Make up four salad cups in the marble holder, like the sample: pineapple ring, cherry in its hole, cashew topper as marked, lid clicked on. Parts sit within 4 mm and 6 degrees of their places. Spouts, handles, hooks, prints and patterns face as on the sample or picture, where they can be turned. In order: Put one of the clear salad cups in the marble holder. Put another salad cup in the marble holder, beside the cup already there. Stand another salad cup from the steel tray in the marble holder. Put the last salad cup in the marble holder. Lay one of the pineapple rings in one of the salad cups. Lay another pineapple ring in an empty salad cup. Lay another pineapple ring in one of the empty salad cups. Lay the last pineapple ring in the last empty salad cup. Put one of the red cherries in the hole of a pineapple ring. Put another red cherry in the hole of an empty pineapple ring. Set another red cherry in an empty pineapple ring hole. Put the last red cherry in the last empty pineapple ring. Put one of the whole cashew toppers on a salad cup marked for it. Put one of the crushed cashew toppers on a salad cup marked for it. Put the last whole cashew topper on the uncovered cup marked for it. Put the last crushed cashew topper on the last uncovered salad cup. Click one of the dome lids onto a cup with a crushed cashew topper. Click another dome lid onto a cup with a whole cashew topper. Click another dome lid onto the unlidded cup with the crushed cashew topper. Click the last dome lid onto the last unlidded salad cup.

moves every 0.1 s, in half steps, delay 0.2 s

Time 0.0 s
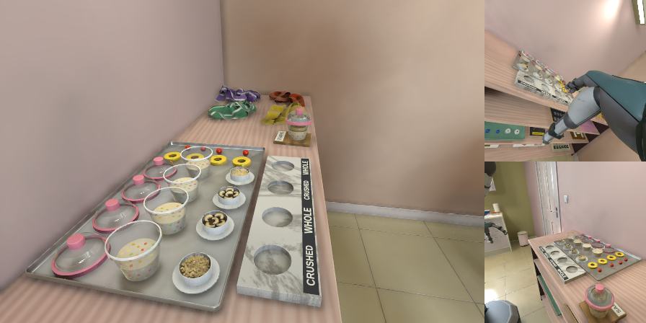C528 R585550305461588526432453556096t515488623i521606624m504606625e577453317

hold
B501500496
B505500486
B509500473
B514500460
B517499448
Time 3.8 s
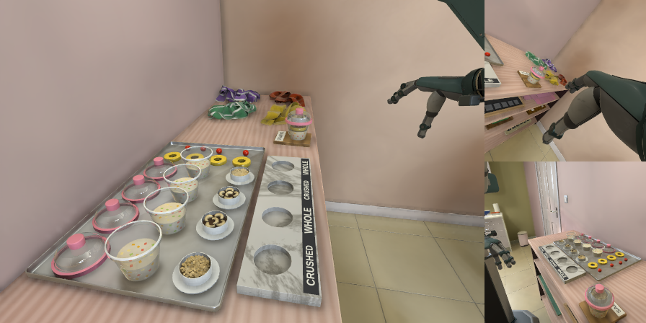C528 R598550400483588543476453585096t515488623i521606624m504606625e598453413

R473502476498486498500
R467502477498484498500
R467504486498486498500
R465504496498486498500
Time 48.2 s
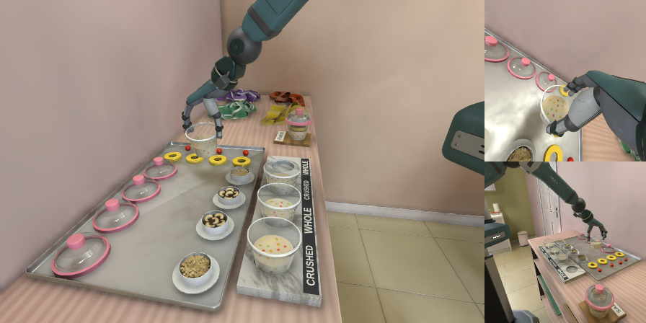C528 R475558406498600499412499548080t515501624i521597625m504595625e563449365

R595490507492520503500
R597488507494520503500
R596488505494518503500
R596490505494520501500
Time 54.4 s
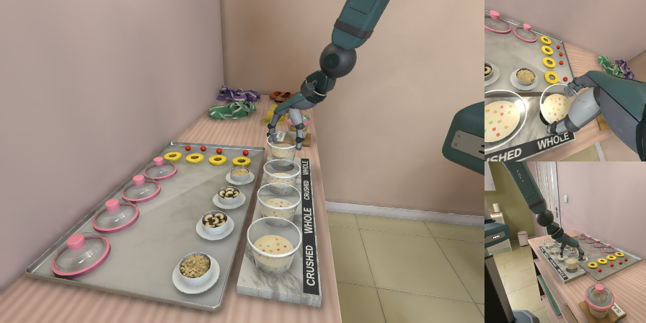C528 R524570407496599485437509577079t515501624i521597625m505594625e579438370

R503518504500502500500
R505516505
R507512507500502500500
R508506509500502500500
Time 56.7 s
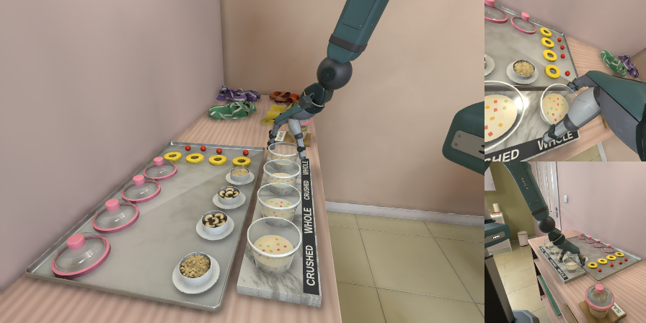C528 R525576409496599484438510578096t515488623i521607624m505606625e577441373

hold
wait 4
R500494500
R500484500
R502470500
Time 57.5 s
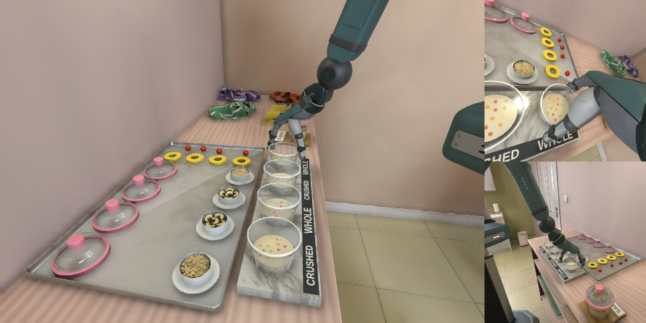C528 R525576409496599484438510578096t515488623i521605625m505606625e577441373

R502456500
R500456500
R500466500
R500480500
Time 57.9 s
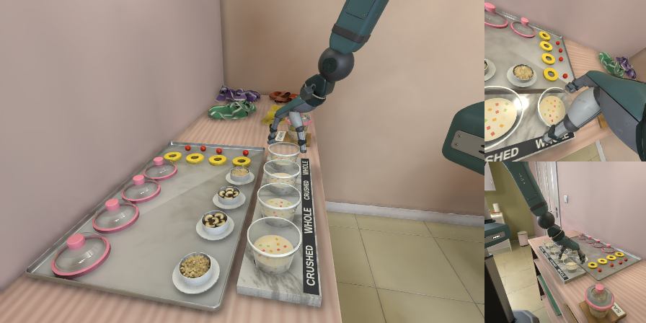C528 R526568409496599484438510578096t515488623i521605625m505606625e581436370

R500492500m499500500
R500498500
hold
hold
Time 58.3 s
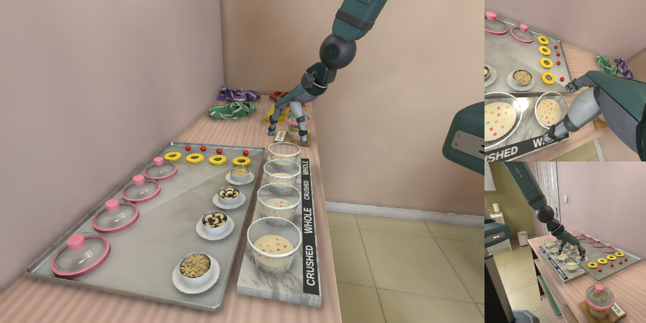C528 R526565409496599484438510578096t515488623i521605625m504606625e583434368

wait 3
Ri499501499m500488500
Ri497501499m500460490
Ri495502499m502444467
Rm503456452
Rm503480462
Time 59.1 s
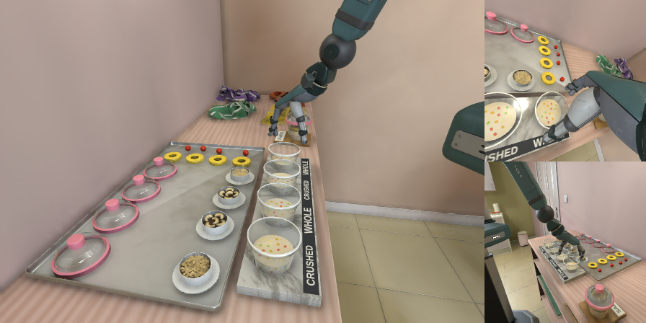C528 R526565409496599484438510578086t515488623i519602625m503576620e583434368

hold
Rm500499495
hold
hold
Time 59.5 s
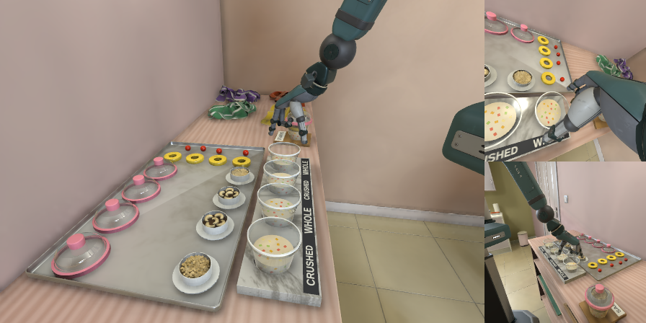C528 R526565409496599484438510578072t515488623i516606624m507544575e583434368

hold
R487500504502496500500t500513502i499494502
R470500512504492499500t500518502i499488502
R451502521506488499500t500516501i499488501
R436502526508484499500t500511500i500489500
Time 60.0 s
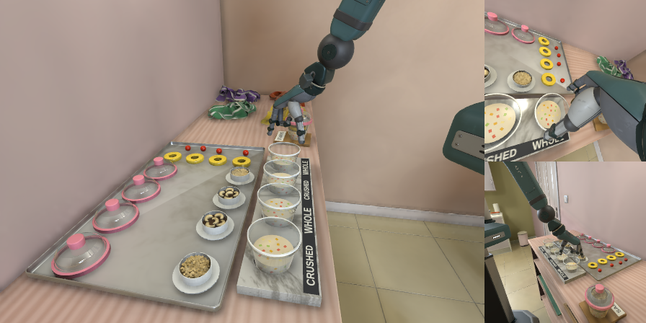C528 R523565410497599485436509576058t515499624i515599626m506543575e581435369

R426502528510484500500t500512500i500490500
R424502530510482500500t500514500i500489500
R432502527512482500500t500512500i500490500
R437506524512482500500t500510500i500489500
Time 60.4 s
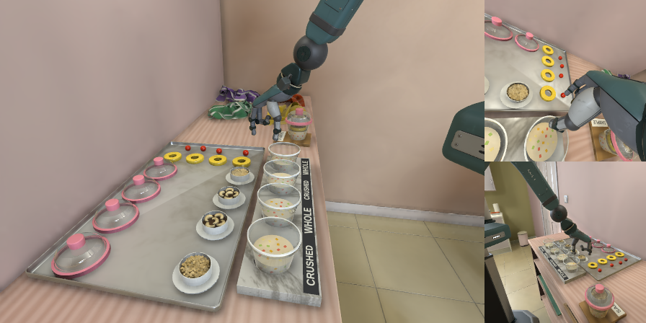C528 R507565417499600492427505568034t515515625i515584626m506543575e574442371

R439522523510484500500t500508500i500488500
R441538523508488501500t500498500i500493500
R456556516504494501500t501504499i501494499m500500499
R475564509502498502500t500503500i500495500
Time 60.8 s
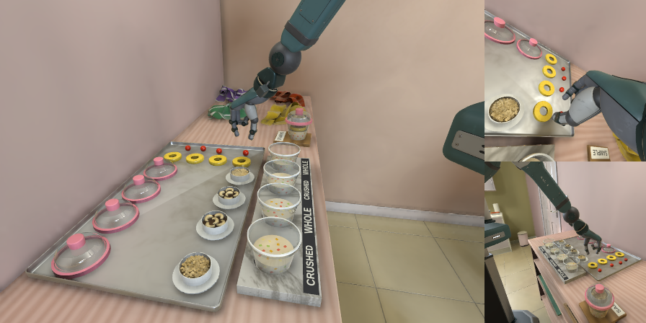C528 R494570422501600499419501559018t515524625i515571626m506543575e567452374

R491550504t500503499i500495499
R498530502t501506499i501492499m500500498
R500514500t500501500i500498500m500500501
R500506500t500504499i500496499m500500499
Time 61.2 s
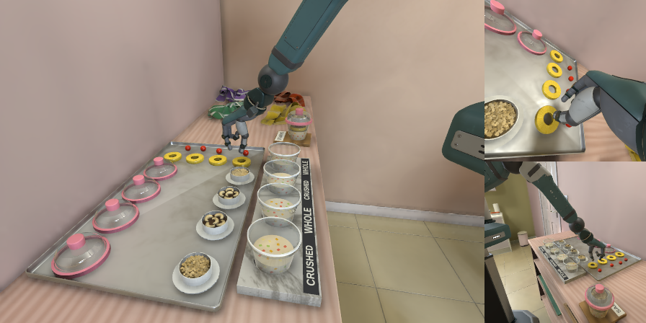C528 R490581424500600500418500558011t515528624i516565625m506543573e562461377

Rt499498501i499503501m500500501
Rt500498501
hold
Ri500501500
R500502500
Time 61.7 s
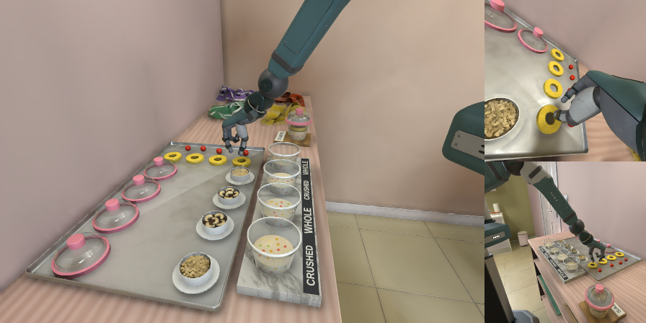C528 R490582424500600500418500558013t515527625i515566626m507543574e562461377

R502510500
R502520500
R500520500
R500516500
R502514500
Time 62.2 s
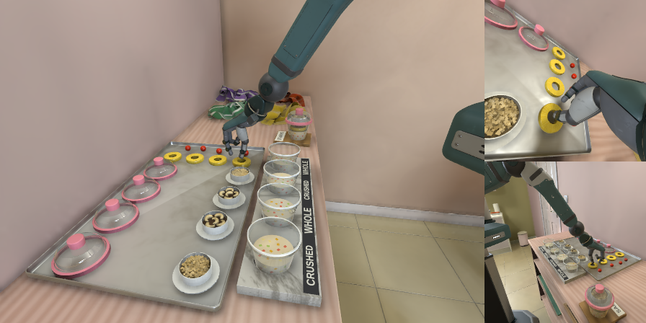C528 R490585424500600500418500558013t515527625i515566626m507543574e561464378

R502512500
R500512500
R500512500
hold
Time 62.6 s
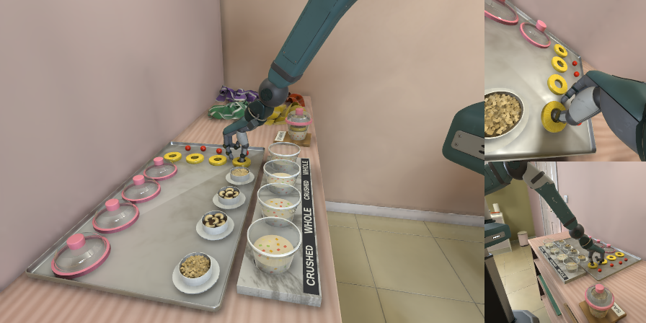C528 R490588424500600500418500558013t515527625i515566626m507543574e561466379

hold
R500502500
R500500500t500506500i500495500
hold
Rt500506500i501494500
Rt500502499i500497499
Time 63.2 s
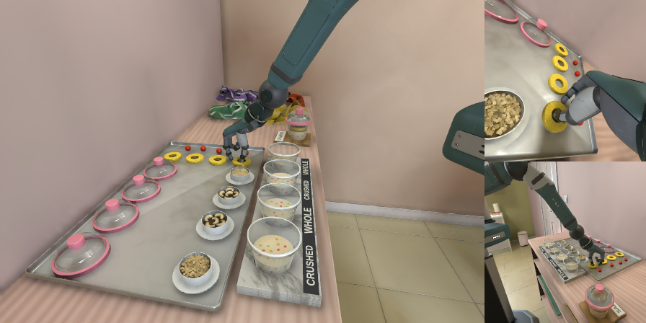C528 R490588424500600500418500558009t515530625i515564626m507543574e560466379

Rt500506498i501493498m500500499
Rt500507498i501493498m500500497
R500498500
R500490500m500500497
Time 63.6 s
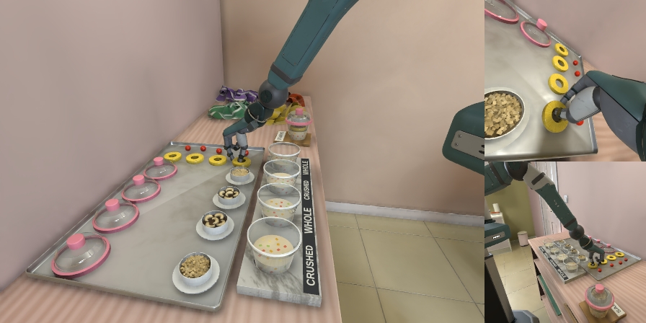C528 R490588424500600500418500558003t515533624i516559625m507543573e560466379

R500482500m500500497
R502474500t501505499m500500497
R502468500i500498499m500500497
R500470500m500500497
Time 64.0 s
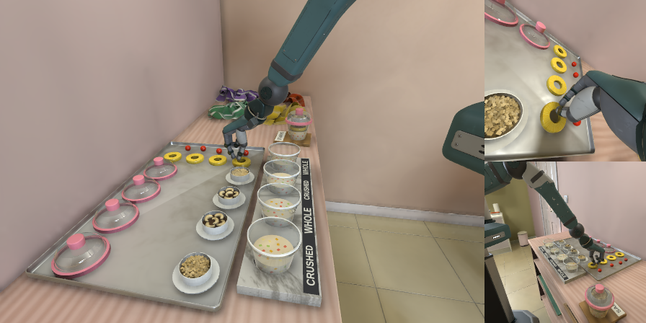C528 R490585424500600500418500558000t516539623i517554624m507544569e561463378

R500474500t499496501i499506502m500500506
R500486500t500499500i500502501
Rt500503499i500498499m500500502
Rm500500497
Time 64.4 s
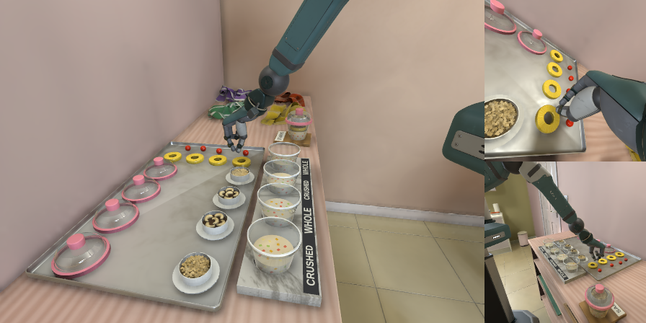C528 R490579424500600500418500558000t515538623i516557625m507543572e563460377

hold
Ri500499500m500500498
Rt500498501i500502501m499500500
Rt500492502i499508502m499500502
Rt500488502i499511502m500499504
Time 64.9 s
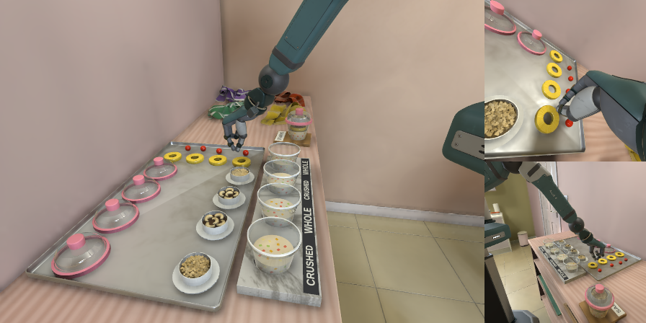C528 R490579424500600500418500558000t516540623i517554624m507543569e563460377

Ri499510501
Rm500500502
Rm500501501
Rm500501501
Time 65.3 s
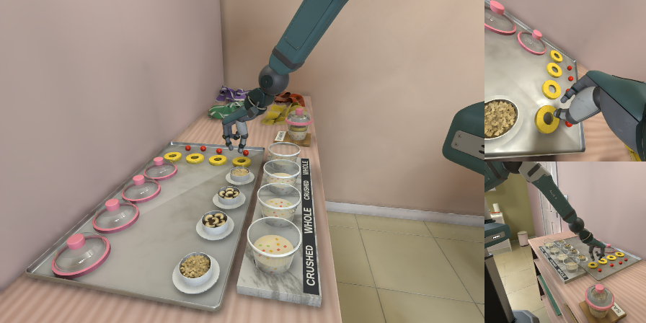C528 R490579424500600500418500558010t516529625i516565625m506543573e563460377

hold
R500506500
R500512500
R500512500
R500506500
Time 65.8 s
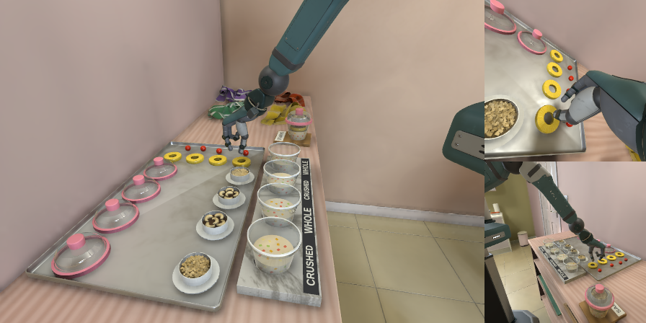C528 R490581424500600500418500558012t516528625i515566625m506544574e562461377

R500502500
hold
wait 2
R500514500
R500528500
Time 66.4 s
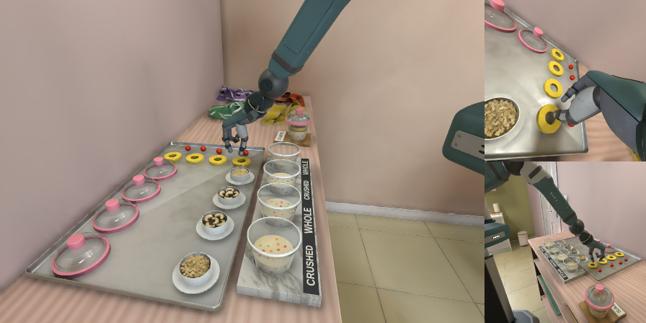C528 R490582424500600500418500558012t516528625i515566625m506544574e562461377

R500530500
R502526500
R502514500
hold
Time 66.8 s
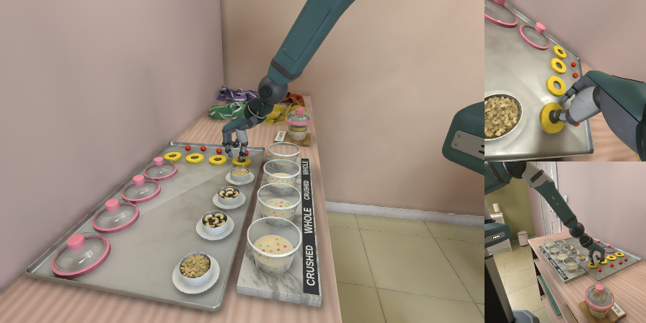C528 R490587424500600500418500558012t516528625i515566625m506544574e561466378

R500500500
Rt500507500i500495500
hold
Ri500495500
Rt499503499i500495500
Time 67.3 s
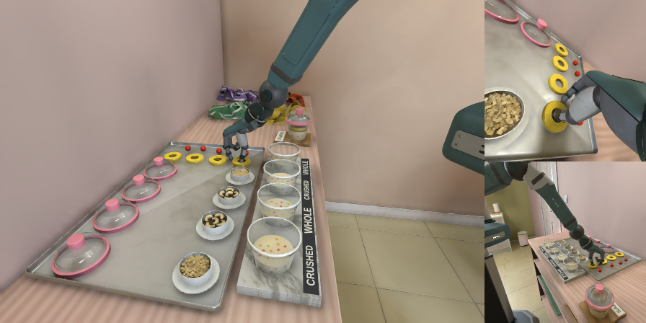C528 R490588424500600500418500558008t516531625i516564626m506544574e560466379

Rt500505498i501496499
Rt500508498i501494498m500500497
R500496500
R500488500i501494498m500500497
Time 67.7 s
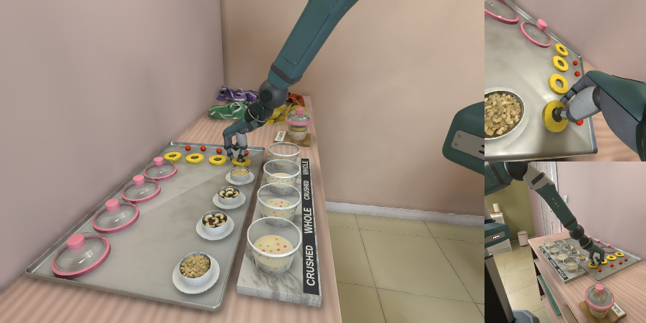C528 R490588424500600500418500558002t515535624i516561625m506544573e560466379

R500478500m500500497
R500470500m500500497
R500468500t500503499m500500497
R502472500i500499500m500500497
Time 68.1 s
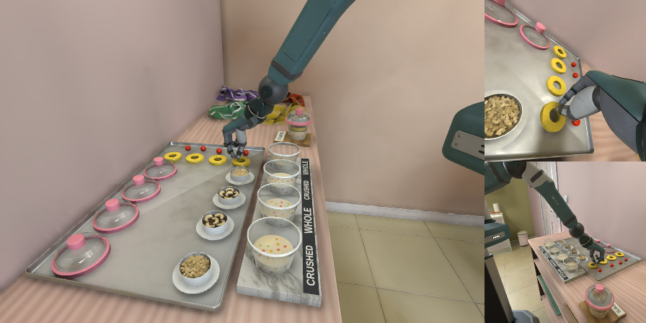C528 R490584424500600500418500558000t516541623i517555624m507544569e562463378

R500480500t500496501i499504502m500500506
R500490500t500500499i499500500m500500505
Rt499495501i499502501m500500502
R500500500t500496501m500500502
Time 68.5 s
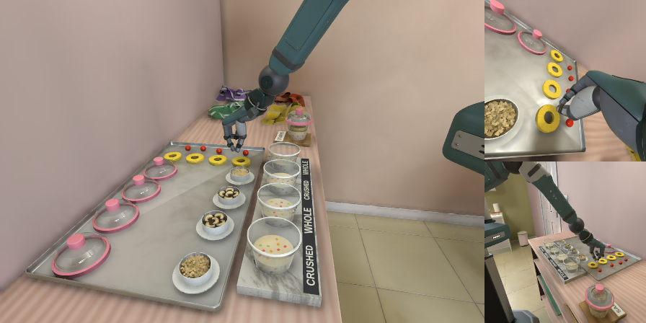C528 R490579424500600500418500558000t515540623i516557625m507544572e563460377

hold
R500498500
R500492500
R500490500
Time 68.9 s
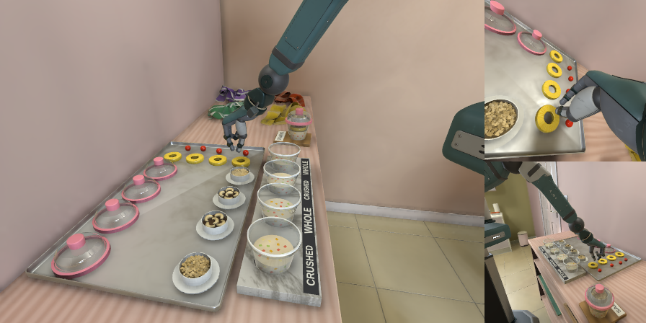C528 R490579424500600500418500558000t515536624i516558625m507544574e563460377

hold
hold
hold
Rt500498501i500502501m499500501
Rt499488503i500511502m499500509
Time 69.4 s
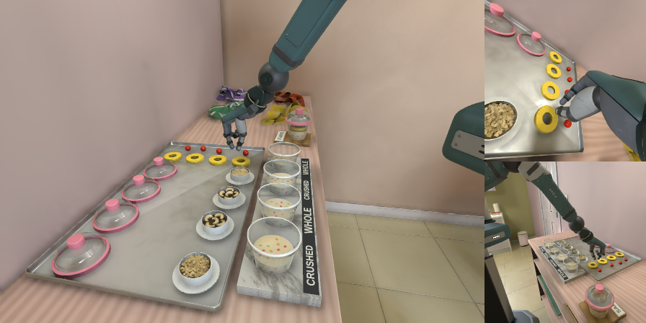C528 R490578424500600500418500558000t515536624i516558625m507544574e563459377

Rt499472503i501522503m498512533
Rt501467501i506536500m498541547
Rt501467497i506529499m500554538
Rt501478496i506522496m502543516
Rt500487497i504512497
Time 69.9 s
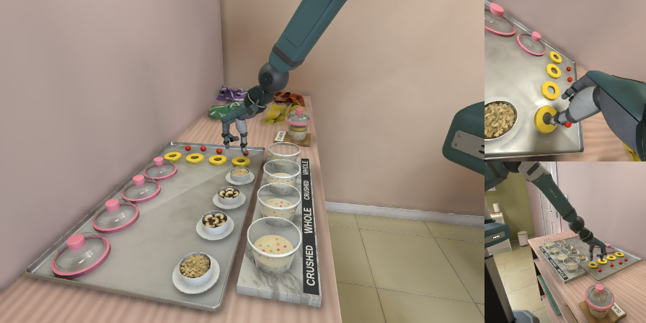C528 R490578424500600500418500558058t515506627i519589628m504568618e563459377

Rt500494498m501513499
hold
hold
hold
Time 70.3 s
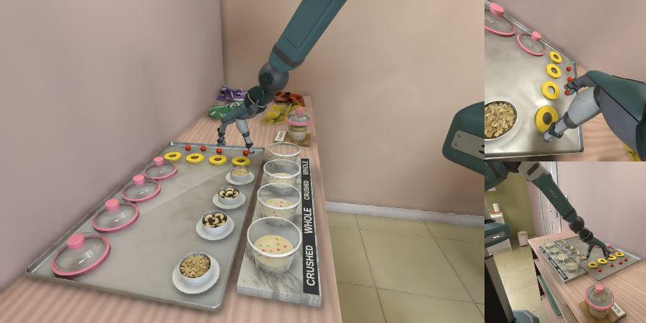C528 R490578424500600500418500558096t516489623i524605624m506603626e563459377

B504500500
B515500500
B527500500
B532500500
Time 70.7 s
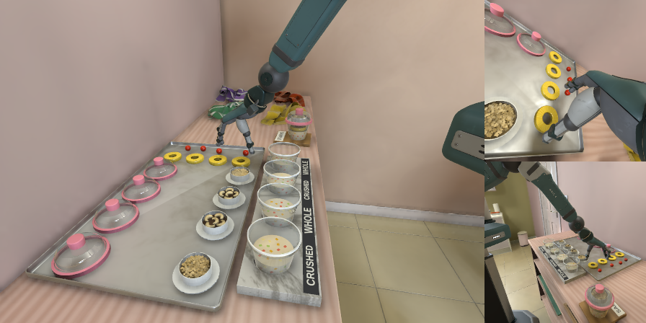C528 R490578424500600500418500558096t516488623i524606624m506606625e562459379

B525500500
hold
hold
R503496495
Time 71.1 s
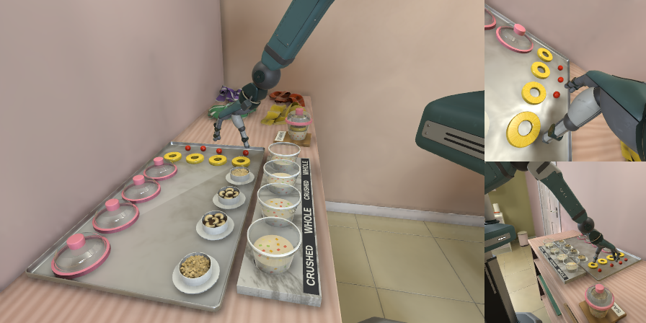C528 R486579437500600500418500558096t516488623i524606624m506606625e560459389

hold
hold
hold
hold
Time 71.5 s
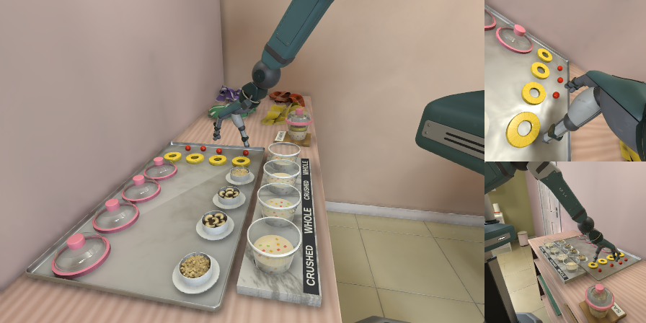C528 R487578436500600500418500558096t516488623i524606624m506606625e560459388

hold
hold
hold
Rt500502501i500498501m500499500
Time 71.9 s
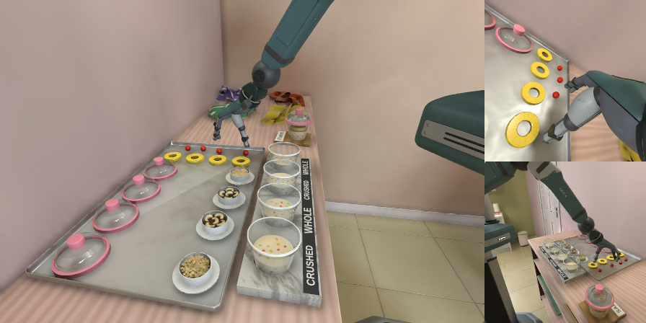C528 R487578435500600500418500558096t516488623i524606624m506606625e560459388

R501500494503500504500t500517501i500485501m500488500
R502500487506498509500i500489501
R504500479511498514500i500489500m500488500
R506502475514496520500t499511500i500490500m500488500
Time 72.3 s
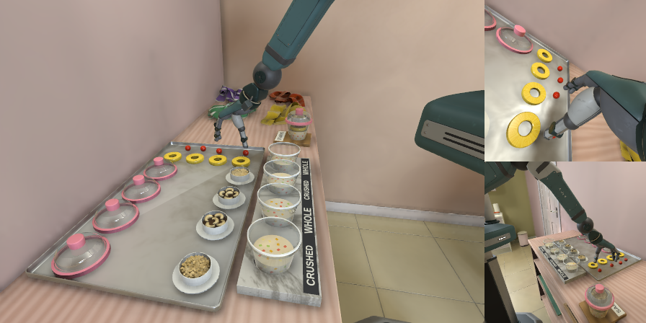C528 R487578434497600502418496557078t516502625i524594626m506597625e560458388

R506502475516496523500i500489500m500488500
R506502475515496524500t500505500i500502500m501500500
R504502477512498520500t501508500i500501500m500499500
R503502483509498517500t501500500i500499500m500499500
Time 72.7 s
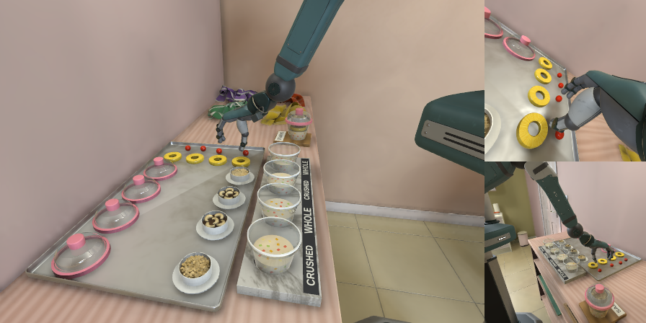C528 R487578429480597513419476554058t515512625i524585626m506585625e559457386

R503504483506498509500t500502500i499495500m500495500
R501504484t500503500i499495500m500495500
R500504490500498500500t499499500i500496500
Rt500502500i500500499
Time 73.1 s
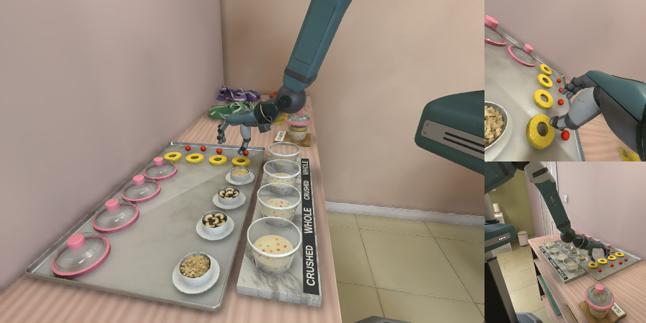C528 R488579426473595517420468551053t516515625i523583626m507582625e558458385

R500502498t500497500i500499500
Rt500498500
hold
hold
R502512500
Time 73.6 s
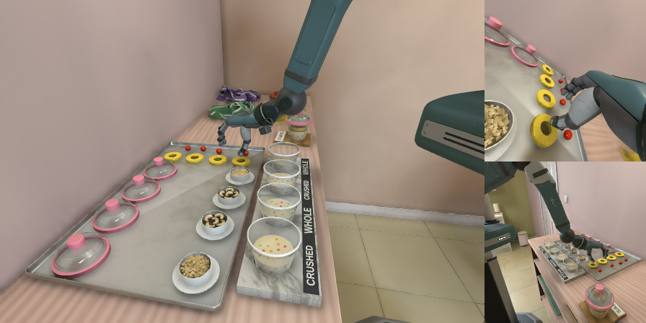C528 R488579425473595517420468551052t515514625i523581626m506581625e558458385

R502524500
R502526498
R505520495
R513510492
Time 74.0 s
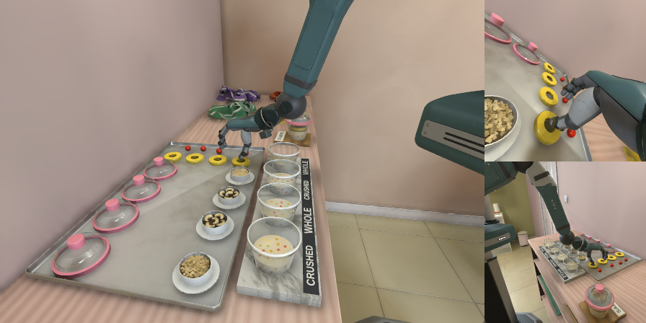C528 R488583425473595517420468551052t515513625i523581626m506581625e556461386

R514498489
R513484492
R507476495500500498500
R504482497497500496500
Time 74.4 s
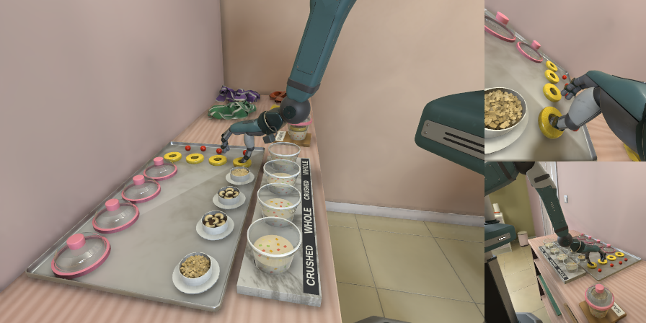C528 R490583423473595517420468551052t515513625i523580626m506581625e557460385

R500492500497500494500
R500498500497500492500
R500498500494500491500
R502498500494500491500
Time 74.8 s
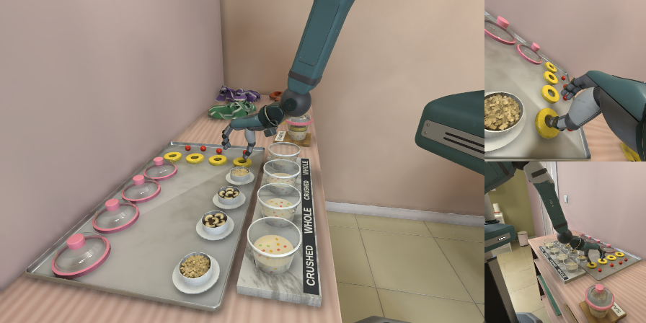C528 R491581422476596515419472551052t515513625i523580626m506581625e558457385

R502500500494500491500
R502500500494500489500
R504500497491500485500
R506500497489500482500
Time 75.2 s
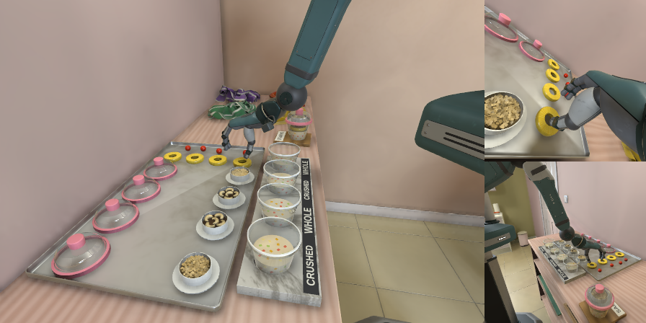C528 R492581422484598510417481552052t515513625i523580626m506581625e559456384

R506502497486500480500
R504502497489500482500
R504502497491500483500
R504500499494500489500
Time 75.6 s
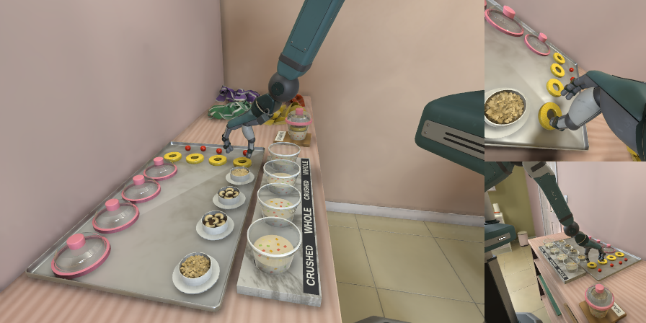C528 R493581421498600501416497553052t515513625i523580626m506581625e560454384

R502500500497500492500
R502500500497500496500
hold
R500500500
